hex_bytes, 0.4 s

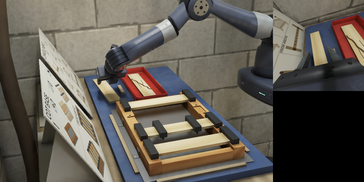R -140 544 1396, -26 64 73, 94 -1 35, 59. Base. Camera 617, -1 39 92, 100 4 0

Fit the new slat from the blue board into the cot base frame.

7C27E0840800800800769800800800
